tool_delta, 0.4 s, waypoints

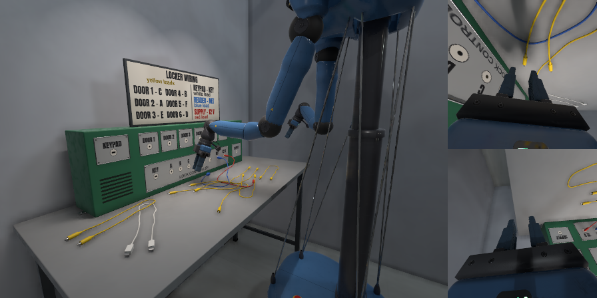R 460 168 1484, -42 88 21, -45 0 -89, 28. L -144 269 1012, -34 93 -17, 44 0 -90, 30. Base. Camera 1157, 0 17 99, 100 2 0

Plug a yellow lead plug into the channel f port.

R500500500 L492505532496499492500 B500500500
